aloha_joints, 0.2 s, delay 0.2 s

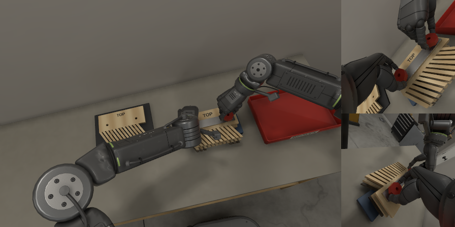R joints 94 28 -98 72 130 -72 -74, 543 -63 123, 0 -1 -100, -34 94 -1, 18, tips 15 19 104, 12 61 105, 5 38 54, -8 35 48, -18 34 44. L joints 115 28 -123 110 65 -51 81, 538 58 123, -1 0 -100, -98 22 1, 19, tips 13 -19 104, 12 -63 105, 5 -37 54, -8 -34 48, -18 -34 44. Torso joints 673. Base. Camera 253 107 814, 44 3 -90, -17 -98 -11
[2.012, 0.497, -2.145, 1.915, 1.132, -0.892, 1.417, 0.23, 0.013, -0.019, 0.104, 0.012, -0.063, 0.105, 0.005, -0.037, 0.054, -0.008, -0.034, 0.048, -0.018, -0.034, 0.044, 1.634, 0.488, -1.717, 1.261, 2.271, -1.248, -1.284, 0.23, 0.015, 0.019, 0.104, 0.012, 0.061, 0.105, 0.005, 0.038, 0.054, -0.008, 0.035, 0.048, -0.018, 0.034, 0.044, 0.673, 0.000, 0.000, 0.000]

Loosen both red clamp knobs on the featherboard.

[2.005, 0.461, -2.130, 1.919, 1.108, -1.008, 1.584, 0.05, 0.014, -0.026, 0.103, 0.014, -0.053, 0.103, 0.005, -0.037, 0.054, -0.008, -0.036, 0.047, -0.017, -0.034, 0.043, 1.624, 0.427, -1.710, 1.164, 2.303, -1.378, -1.466, 0.04, 0.012, 0.029, 0.102, 0.014, 0.050, 0.103, 0.005, 0.038, 0.053, -0.009, 0.036, 0.047, -0.018, 0.034, 0.043, 0.674, 0.000, 0.000, 0.000]
